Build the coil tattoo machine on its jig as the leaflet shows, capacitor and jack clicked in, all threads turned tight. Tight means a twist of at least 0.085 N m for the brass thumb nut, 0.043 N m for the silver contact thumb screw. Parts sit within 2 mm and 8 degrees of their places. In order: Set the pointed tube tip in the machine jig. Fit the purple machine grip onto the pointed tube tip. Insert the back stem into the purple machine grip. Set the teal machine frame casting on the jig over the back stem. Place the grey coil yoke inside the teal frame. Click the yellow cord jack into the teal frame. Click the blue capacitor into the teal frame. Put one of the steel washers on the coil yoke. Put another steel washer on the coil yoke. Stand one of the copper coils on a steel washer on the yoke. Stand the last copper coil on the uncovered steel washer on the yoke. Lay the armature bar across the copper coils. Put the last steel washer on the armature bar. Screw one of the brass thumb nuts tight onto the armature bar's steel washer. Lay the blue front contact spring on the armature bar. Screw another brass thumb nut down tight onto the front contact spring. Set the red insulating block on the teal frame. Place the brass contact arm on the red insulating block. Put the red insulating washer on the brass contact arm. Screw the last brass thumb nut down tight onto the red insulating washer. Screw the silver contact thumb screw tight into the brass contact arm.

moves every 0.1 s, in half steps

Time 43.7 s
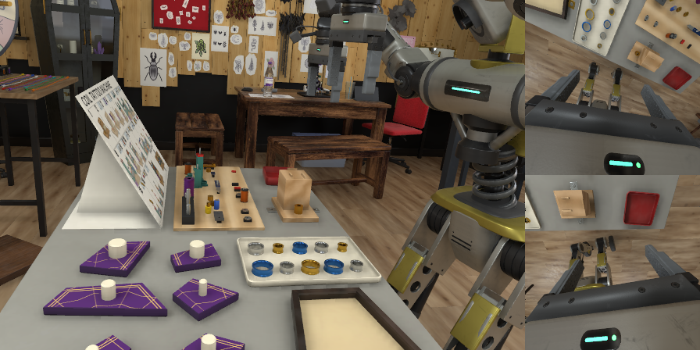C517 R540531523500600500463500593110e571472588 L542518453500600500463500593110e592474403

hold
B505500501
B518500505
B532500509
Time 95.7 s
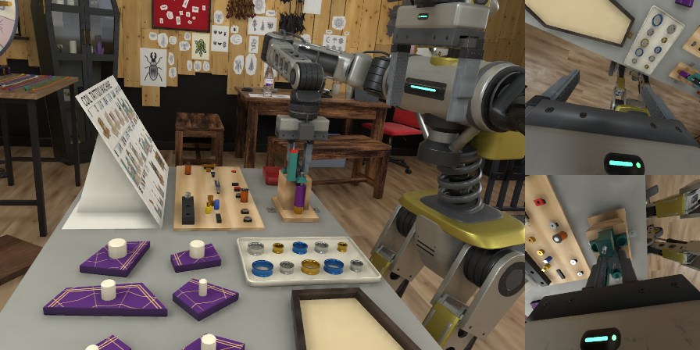C517 R525571487500600500599500517024e511503557 L554518392500600500466500594110e609489354

R500436500500490500500
R498420498500482500500e513460506
R490416497500478500500
R479428493500478500493
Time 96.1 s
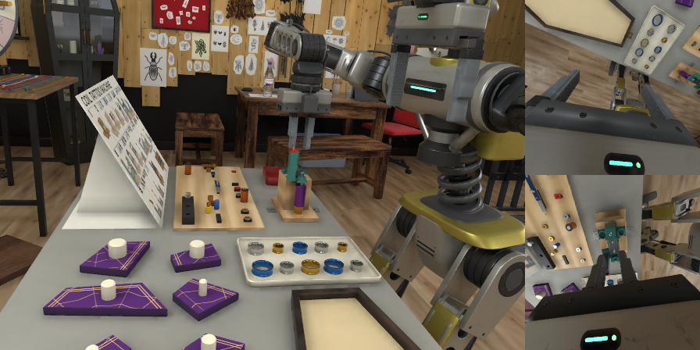C517 R524554487500600500596500528024e514496558 L554518392500600500466500594110e609489354

R456470486500476500500
R434514479500474500500
R420542475502474500500
R414550474500476500500e482524472
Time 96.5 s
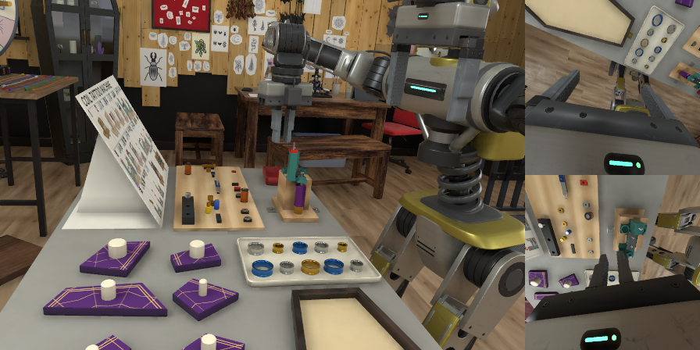C517 R512553483500600500589500545017e512498555 L554518392500600500466500594110e609489354

R412554474500476500500
R412554474500476502500
R412554474498476502500
R414552474498476502500
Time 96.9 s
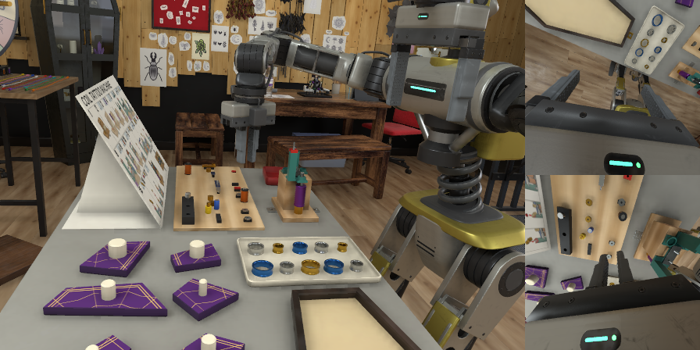C517 R493565477500600500580500561017e508504547 L554518392500600500466500594110e609489354

R420548475500474502500
R430546477500474502500
R447546485500482500500
R466546491498488502500
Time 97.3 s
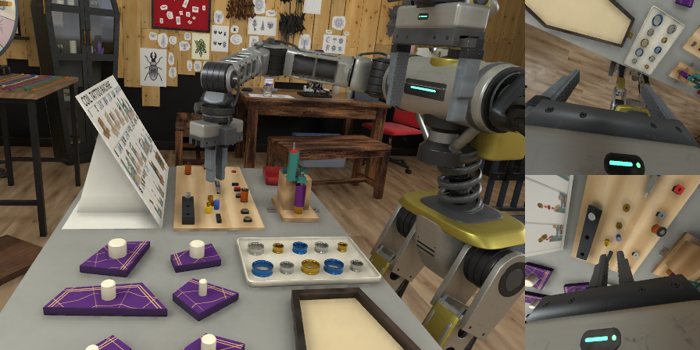C517 R479573472501600500569499573017e505511538 L554518392500600500466500594110e609489354

R481536495498492502500
R494524497
R498514498500498500500
R500510500
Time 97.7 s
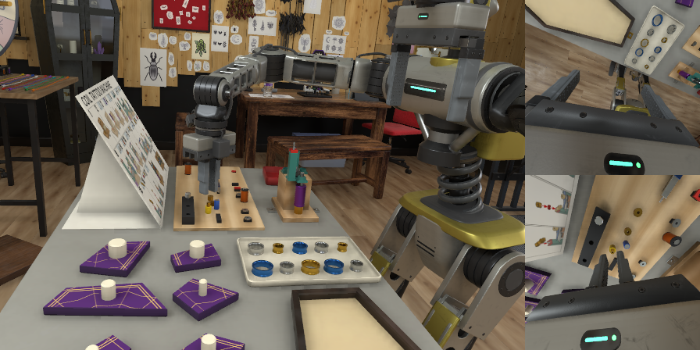C517 R476580472500600500565500576017e505514537 L554518392500600500466500594110e609489354

hold
hold
hold
R500514500500498500500
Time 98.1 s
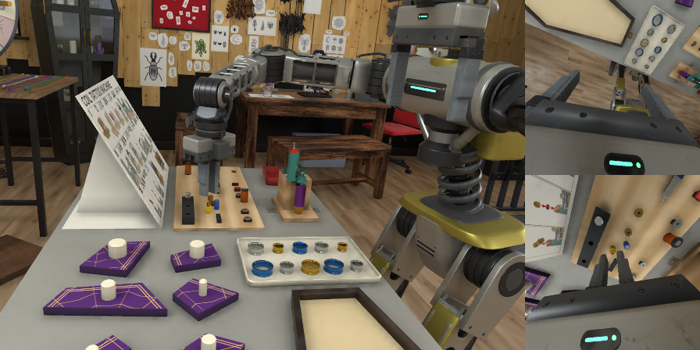C517 R476581472500600500565500576017e505514537 L554518392500600500466500594110e609489354

R500530500
R500534500
R500528500
R500516500
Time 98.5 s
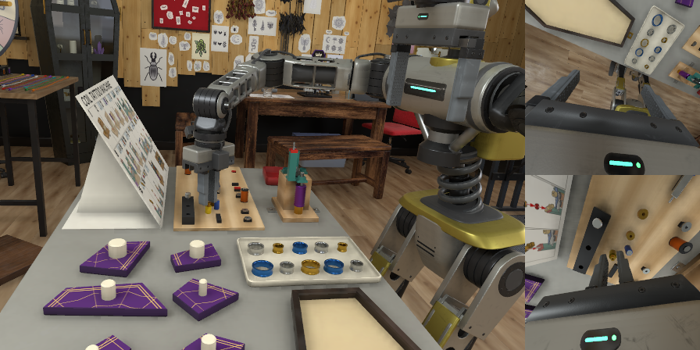C517 R476587472500600500564500577017e504517536 L554518392500600500466500594110e609489354

hold
hold
R500500500500500502483
hold
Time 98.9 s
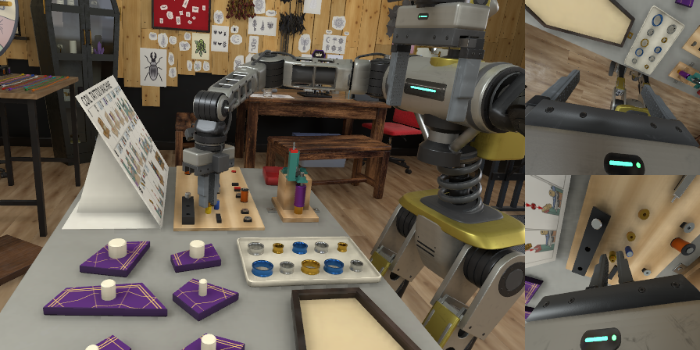C517 R476588472500600500564500577016e504517536 L554518392500600500466500594110e609489354

R500500500500500500500
hold
hold
hold
R506474501500492500500e501480504 Le498500500
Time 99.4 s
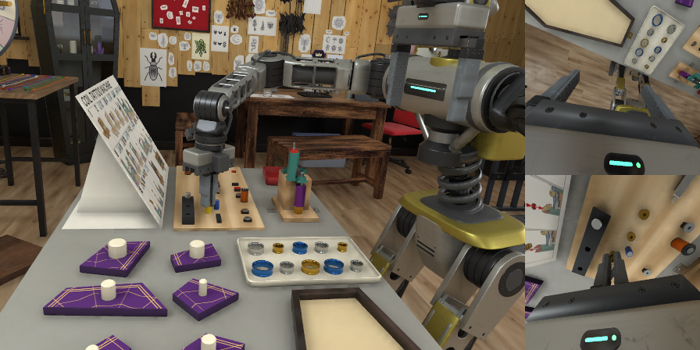C517 R476588472500600500564500577007e504517536 L554518392500600500466500594110e609489354

R511450505500484500500
R520448511500478500500
R532462516500474500500
R550468523500470500500
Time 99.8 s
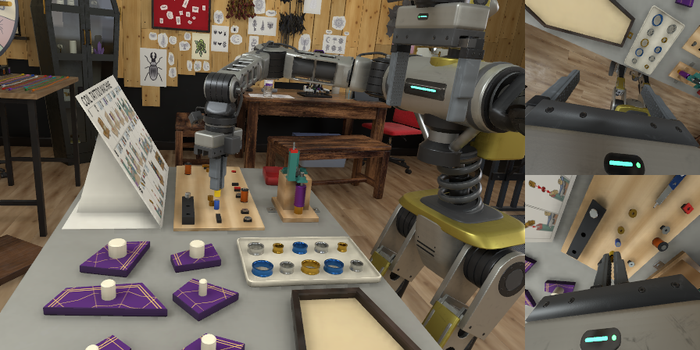C517 R481578474499600500549501587007e505512541 L554518392500600500466500594110e609489354

R563468532500466500500
R574466536500464498500
R578464538502462498500
R578464538502462498500
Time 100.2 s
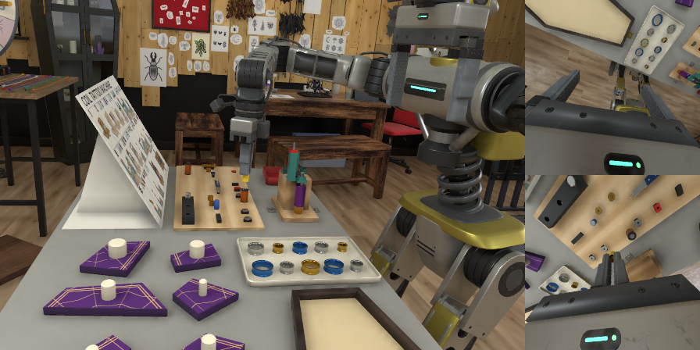C517 R497570482499600500523500597007e509508552 L554518392500600500466500594110e609489354

R578464538500462500500e522478545
R578464538500462500500
R576464536502462498500
R561472530502468498500
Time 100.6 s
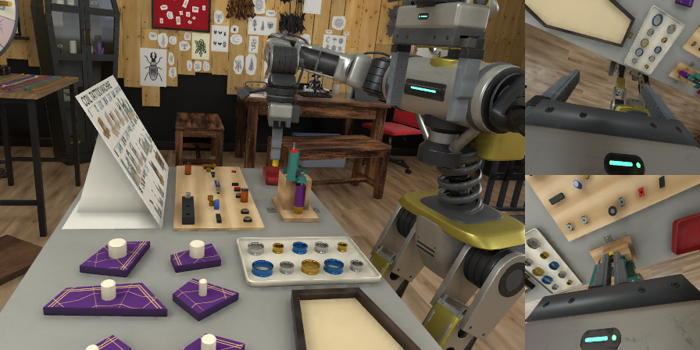C517 R512563489499600500499500600007e513504562 L554518392500600500466500594110e609490354

R545484520500474498500
R528500512500480498500
R513512506500488500500
R504514501
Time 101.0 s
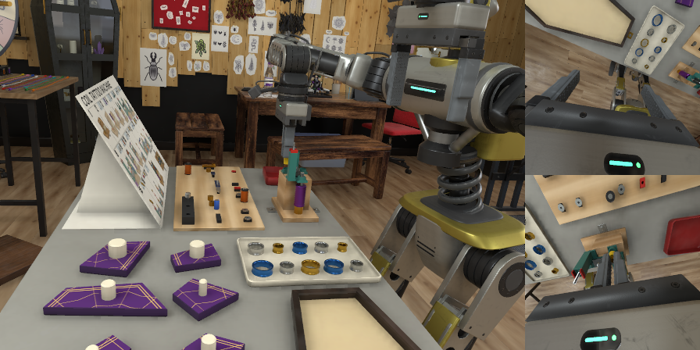C517 R518563493500600500483500599007e515505565 L554518392500600500466500594110e609490354

R502510500
hold
R500502500
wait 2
R500502500
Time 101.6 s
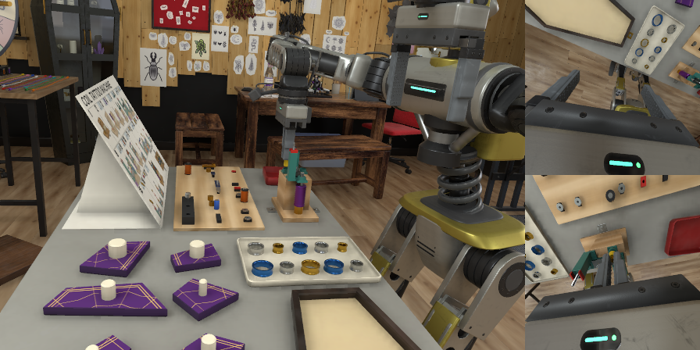C517 R519564492500600500483500599007e515505565 L554518392500600500466500594110e609490354

R500508500502498500500
R500510500
R500512500
R500512500
